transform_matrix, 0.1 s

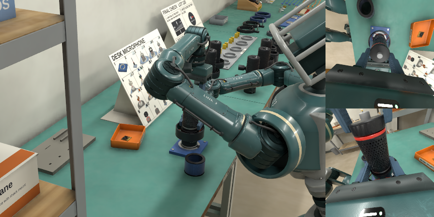R 405 75 98, -28 93 -25, 96 29 0, 53. L 405 78 194, 0 1 -100, 99 17 0, 52. Base. Camera -403 1163 795, 59 -68 -43, -75 -66 3
right matrix: -0.071 0.958 -0.279 0.405 0.241 0.288 0.927 0.075 0.968 -0.001 -0.251 0.098; gripper: 0.053
left matrix: -0.168 0.986 0.002 0.405 0.986 0.168 0.008 0.078 0.008 0.003 -1.000 0.194; gripper: 0.052
base: 0.000 0.000 0.000

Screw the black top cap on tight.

right matrix: -0.074 0.957 -0.279 0.405 0.240 0.289 0.927 0.074 0.968 0.002 -0.251 0.097; gripper: 0.044
left matrix: 0.323 0.947 -0.002 0.405 0.947 -0.323 0.003 0.078 0.002 -0.003 -1.000 0.195; gripper: 0.042
